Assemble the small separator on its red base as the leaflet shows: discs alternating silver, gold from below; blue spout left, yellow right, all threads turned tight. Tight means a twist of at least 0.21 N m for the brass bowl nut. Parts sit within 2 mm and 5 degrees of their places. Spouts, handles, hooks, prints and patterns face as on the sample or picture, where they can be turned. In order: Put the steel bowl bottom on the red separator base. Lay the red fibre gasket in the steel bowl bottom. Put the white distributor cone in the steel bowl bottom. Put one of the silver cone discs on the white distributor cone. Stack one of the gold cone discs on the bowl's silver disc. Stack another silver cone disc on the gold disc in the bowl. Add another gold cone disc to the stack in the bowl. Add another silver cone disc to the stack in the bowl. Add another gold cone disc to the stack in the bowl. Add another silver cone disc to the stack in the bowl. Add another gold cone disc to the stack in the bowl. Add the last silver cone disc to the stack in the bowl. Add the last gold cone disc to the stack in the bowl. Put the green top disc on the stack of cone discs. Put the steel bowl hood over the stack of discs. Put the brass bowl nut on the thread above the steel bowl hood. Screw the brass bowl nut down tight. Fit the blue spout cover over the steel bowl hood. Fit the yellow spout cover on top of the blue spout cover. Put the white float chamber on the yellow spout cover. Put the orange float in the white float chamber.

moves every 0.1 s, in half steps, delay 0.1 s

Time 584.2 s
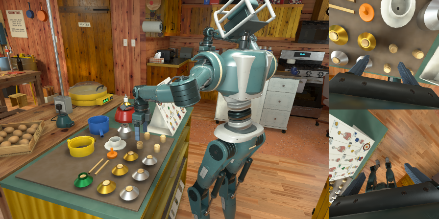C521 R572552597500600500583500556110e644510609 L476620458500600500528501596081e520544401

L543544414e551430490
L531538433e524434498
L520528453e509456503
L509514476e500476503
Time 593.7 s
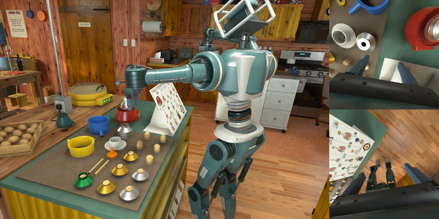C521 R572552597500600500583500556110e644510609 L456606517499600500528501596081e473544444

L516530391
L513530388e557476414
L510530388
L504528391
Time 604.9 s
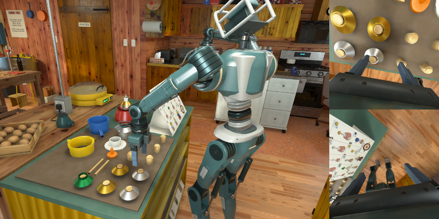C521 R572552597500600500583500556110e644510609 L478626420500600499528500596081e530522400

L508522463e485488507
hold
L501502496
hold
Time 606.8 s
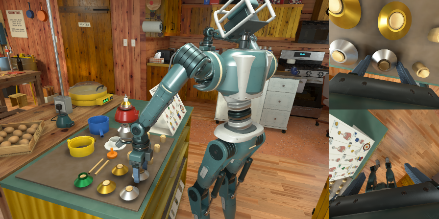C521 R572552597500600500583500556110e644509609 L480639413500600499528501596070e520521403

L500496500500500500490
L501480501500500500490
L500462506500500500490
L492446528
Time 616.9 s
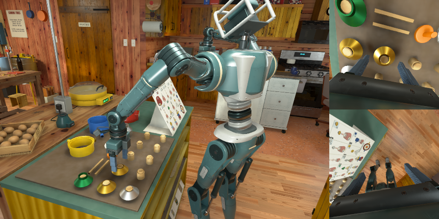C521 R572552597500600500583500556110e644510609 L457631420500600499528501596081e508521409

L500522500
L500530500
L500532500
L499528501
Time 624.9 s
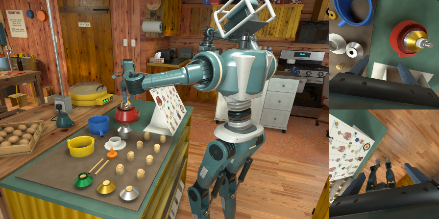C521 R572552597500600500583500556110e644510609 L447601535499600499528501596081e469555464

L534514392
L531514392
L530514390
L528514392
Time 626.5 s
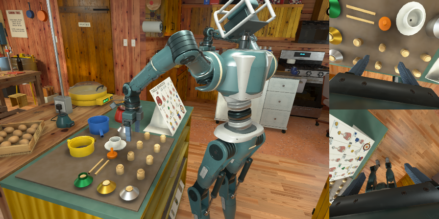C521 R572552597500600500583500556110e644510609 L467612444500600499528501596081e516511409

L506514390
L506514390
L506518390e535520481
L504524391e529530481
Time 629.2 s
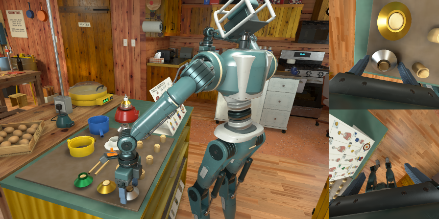C521 R572552597500600500583500556110e644510609 L472639388501600499528501596081e525532400

L500500500500500500460
L500500500500500500460
L500500500500500500460
L500500500500500500490
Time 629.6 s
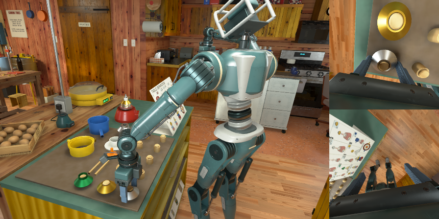C521 R572552597500600500583500556110e644510609 L472639388501600499528501596068e525532400

L500500500500500500490
L500496500500500500490
L500480500
L499462504e517478500
L495448528e514466502
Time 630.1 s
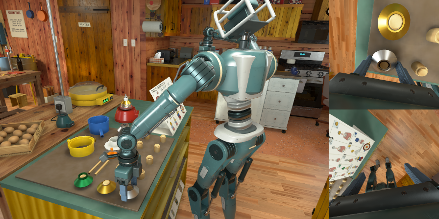C521 R571552596500600500583500556110e644510609 L472636388501600499528501596068e526530400

L491442555
L485452582
L481466598
L480474608e471472516
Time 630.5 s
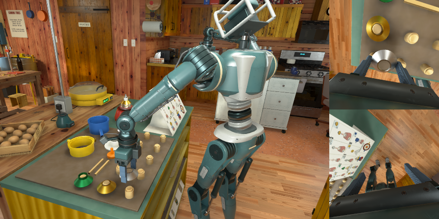C521 R572552597500600500583500556110e644510609 L470625401500600499528501596068e526522401

L481476607
L481476607
L481476607
L480476608e461498518
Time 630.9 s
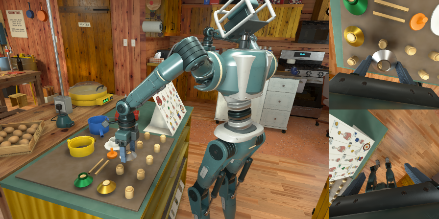C521 R572552596500600500583500556110e644509609 L465620423500600499528501596068e519516405

L480476605e462506517
L479476607e458510518
L481476607e452514521
L480476608e448520523
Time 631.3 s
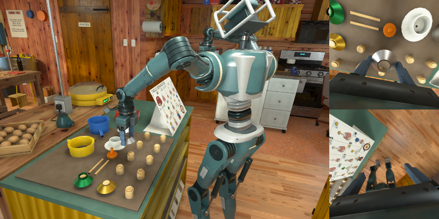C521 R572552596500600500583500556110e644510609 L461615445500600499528501596068e511516409

L480478608e445526525
L481478607e443530531
L483476605e443538534
L480476605
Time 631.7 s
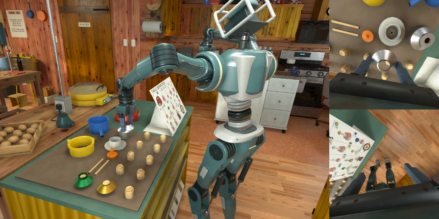C521 R571552597500600500583500556110e644510609 L456610468500600499528501596068e499521414

L479476607
L480478605
L481476607
L481476607
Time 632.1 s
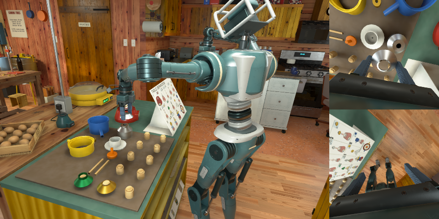C521 R572552596500600500583500556110e644510609 L452606490500600499528501596068e486531424

L481476607
L480476608
L480476605e460552594
L481476607e466540603
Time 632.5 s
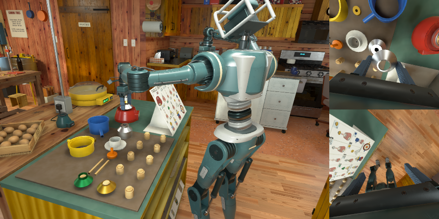C521 R571552597500600500583500556110e644510609 L447600512500600499528501596068e475545440

L481476607
L481478607
L481480607
L480486608
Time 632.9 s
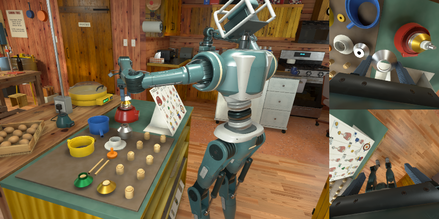C521 R572552597500600500583500556110e644510609 L443596534500600499528501596068e469553462

L480492608
L480502608
L481512601
L485520577
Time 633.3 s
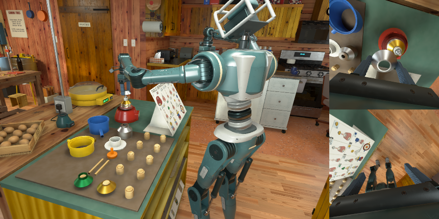C521 R572552597500600500583500556110e644510609 L439595556500600498528502596068e469553487

L490522551
L494516524
L497506509
hold
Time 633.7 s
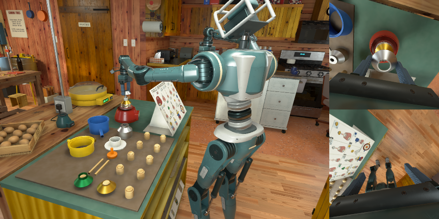C521 R572552597500600500583500556110e644510609 L437598566500600499528502596068e473553501

hold
hold
L499518499
L497536500
L497552500
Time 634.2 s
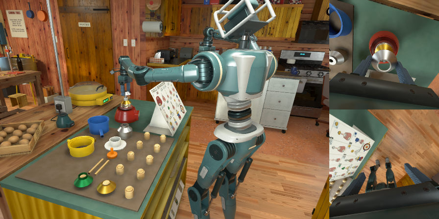C521 R572552597500600500583500556110e644510609 L437600566500600499528501596068e473553501

L499554501
L500542500
L501526499
L500516500
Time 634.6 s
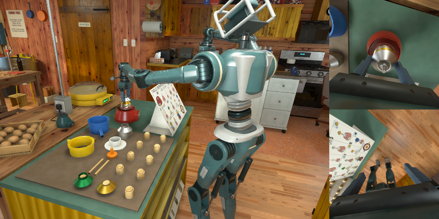C521 R571552597500600500583500556110e644510609 L437610566500600499528501596068e474557501

L500516500
L500516500
L500514500
L500508500
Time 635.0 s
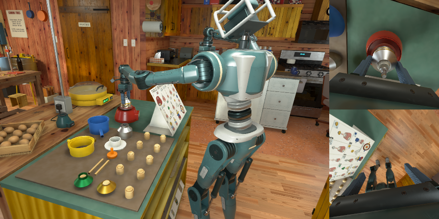C521 R572552597500600500583500556110e644510609 L437613566500600499528501596068e474558501

hold
hold
L500502500500500500514
hold
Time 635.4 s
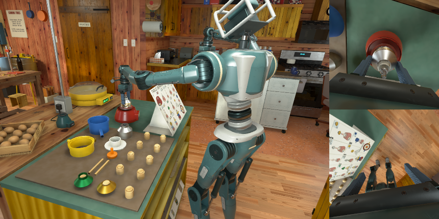C521 R572552596500600500583500556110e644510609 L437613566499600499528501596068e474559501

hold
hold
L501496499
L501480499
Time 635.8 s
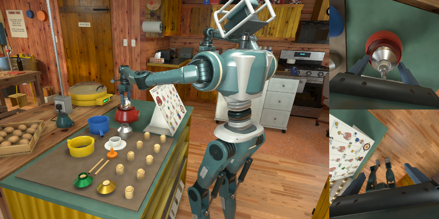C521 R572552597500600500583500556110e644510609 L437614566499600499528501596082e474559501

L501458496
L502430480
L507418457
L514428428
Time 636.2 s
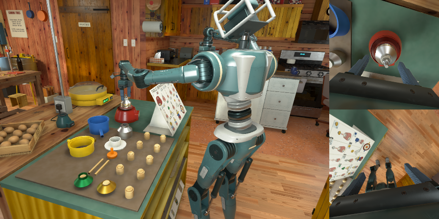C521 R572552597500600500583500556110e644510609 L437603563499600499528501596082e472556498

L519456405
L521484391
L523502386
L524516388
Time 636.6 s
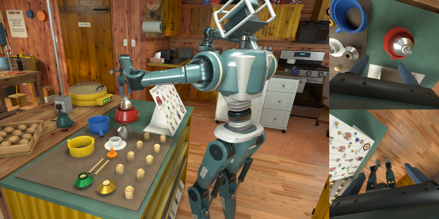C521 R571552597500600500583500556110e644510609 L441595544499600499528501596082e468554478

L521520391
L521524388
L520524389
L518524388
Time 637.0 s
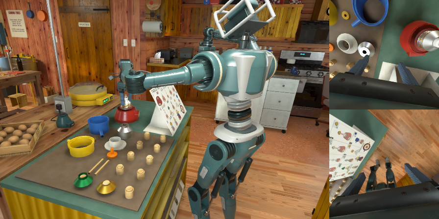C521 R571552597500600500583500556110e644510609 L446599521499600499528501596082e471551453

L516524388
L514522389
L511522389
L510524388
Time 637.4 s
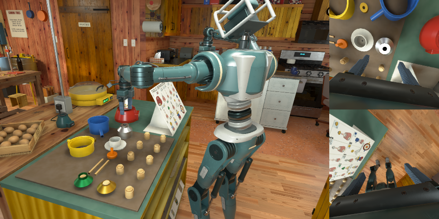C521 R572552597500600500583500556110e644510609 L450604497499600499528501596082e479539432

L507524388e557440443
L504524388e558452448
L501522388e555458456
L499522388
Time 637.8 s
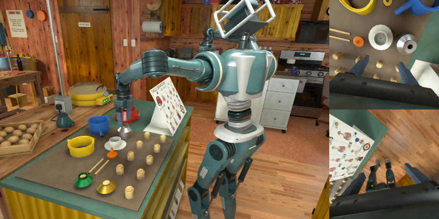C521 R572552597500600500583500556110e644510609 L452609474500600499528501596082e492526420

L497522387
L496524386
L493524386
L491522387
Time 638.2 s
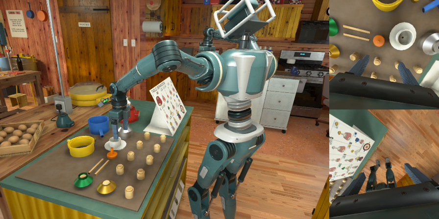C521 R572552597500600500583500556110e644510609 L452614450500600499528501596082e502519413

L490522388e529500481
L490524388e524512481
L490526388
L493528388
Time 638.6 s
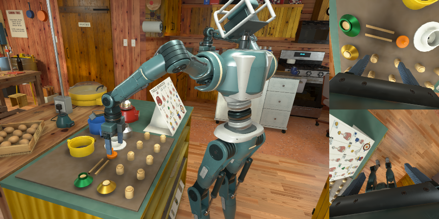C521 R572552597500600500583500556110e644510609 L450619427500600499528501596082e508519410

L493530391
L494536393
L496538402
L498536421e500540492
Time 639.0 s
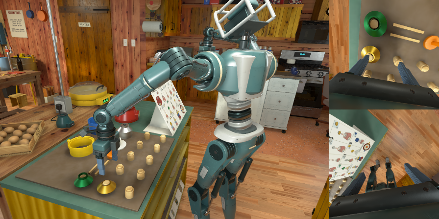C521 R572552597500600500583500556110e644510609 L449625405501600499528500596082e509524407

L500528445
L501516473
hold
hold
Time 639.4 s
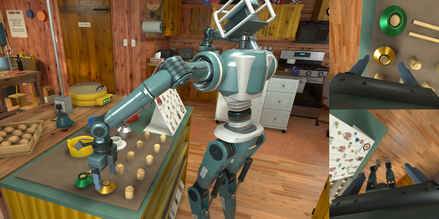C521 R572552596500600500583500556110e644510609 L450630395500600499528500596082e509530406

hold
hold
L500512500
L500522500
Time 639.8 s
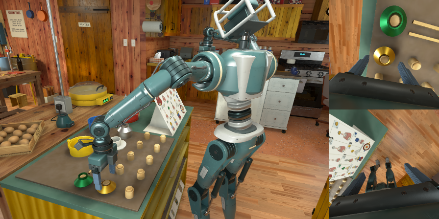C521 R572552597500600500583500556110e644510609 L450630395500600499528501596082e509530406

L500532500
L501534501
L500530503
L500520500
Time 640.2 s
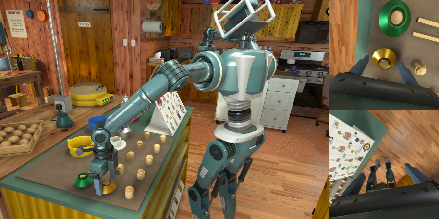C521 R572552596500600500583500556110e644510609 L450637395500600499528501596082e507533407

L500510500
hold
hold
hold
L500500500500500500460
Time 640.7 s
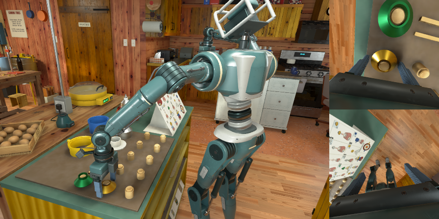C521 R572552597500600500583500556110e644510609 L450639395500600499528501596082e505535407

L500500500500500500460
L500500500500500500460
L500500500500500500460
L500500500500500500490
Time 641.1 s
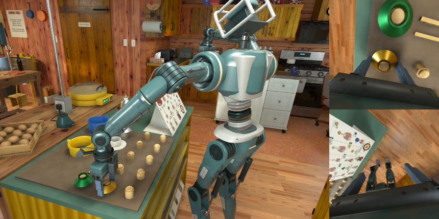C521 R572552597500600500583500556110e644510609 L450639395500600499528501596068e505535407

L500500500500500500490
L500488500500500500490
L500470500
L500448514
L498432537e521456495
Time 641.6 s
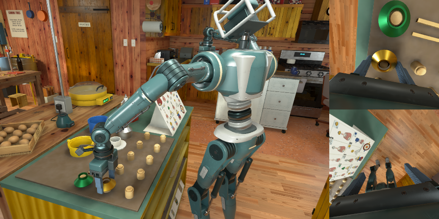C521 R571552596500600500583500556110e644510609 L450635395500600499528501596067e506533407

L496432565
L497444588
L494460602
L493472609e486478514
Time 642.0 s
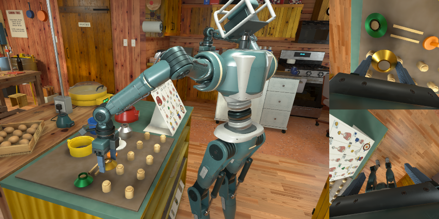C521 R572552597500600500583500556110e644510609 L449622410500600499528501596067e509523407

L494478610e481490515
L494478610
L494476610
L494476610
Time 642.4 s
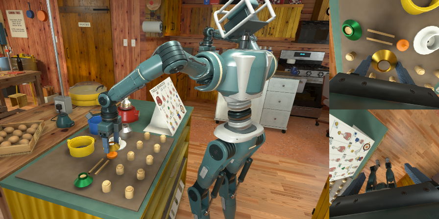C521 R572552596500600500583500556110e644510609 L447617433500600499528501596067e505519411

L493476609
L493478609e465520519
L494478610
L493476609
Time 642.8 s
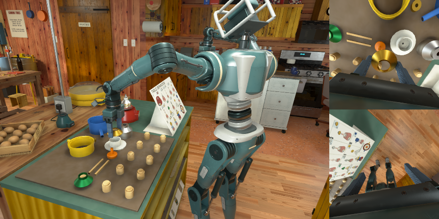C521 R572552597500600500583500556110e644509609 L445612456500600499528501596067e498521415

L494478608
L494478608
L494478610
L494476610
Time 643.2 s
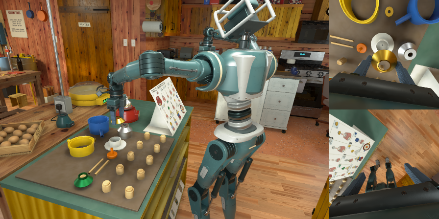C521 R572552597500600500583500556110e644509609 L443607478500600499528501596067e489528422

L494476610
L494476610
L493476612
L493476609
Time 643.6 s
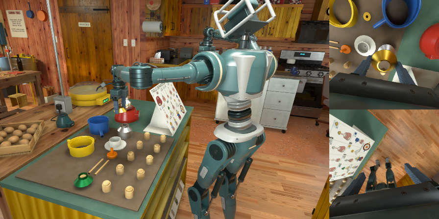C521 R572552597500600500583500556110e644509609 L442602501500600499528501596067e478540434

L494476610
L494478610e471538603
L494478610
L493478609
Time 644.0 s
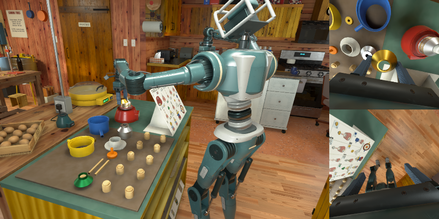C521 R571552597500600500583500556110e644510609 L440597525500600499528501596067e470552454

L494482610
L494488610
L494496610
L493508609
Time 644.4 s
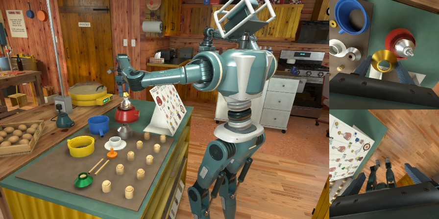C521 R571552596500600500583500556110e644510609 L438594548500600499528501596067e468554478

L494518594
L496522568
L497518538
L496512516
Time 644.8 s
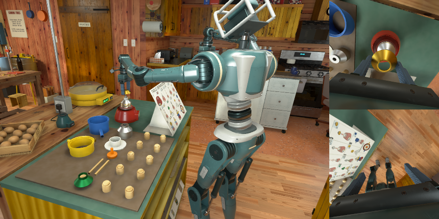C521 R572552597500600500583500556110e644510609 L437597565500600499528501596067e472553499

L497504503
hold
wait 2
L500514500
L499530499
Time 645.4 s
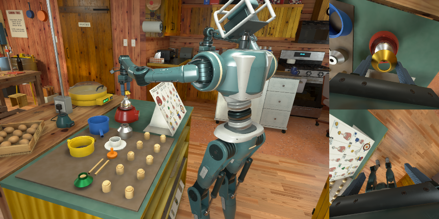C521 R572552597500600500583500556110e644510609 L437598566499600499528501596067e473553501

L499548499
L500554500
L500544500
L500528500
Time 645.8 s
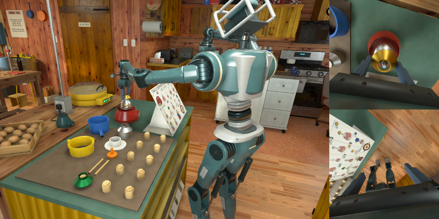C521 R572552597500600500583500556110e644510609 L437606566500600499528501596067e474557501

L500516500
L500514500
L500514500
L500512500
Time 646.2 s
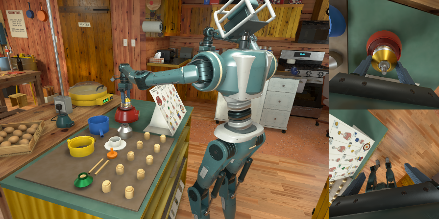C521 R572552597500600500583500556110e644510609 L437611566499600499528501596067e474559501

L500506500
L500502500
hold
hold
L500502500500500500514
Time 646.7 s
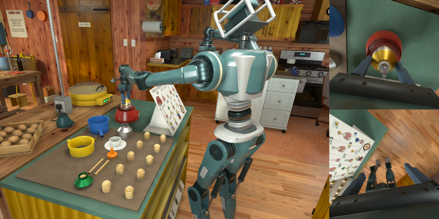C521 R572552597500600500583500556110e644510609 L437613566499600499528501596067e474559501

hold
L500500500
hold
L500488500
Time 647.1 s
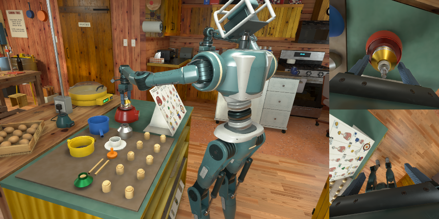C521 R572552597500600500583500556110e644510609 L437613566499600499528501596081e474560501

L499472499
L498446490
L498424473
L496422446500496500500
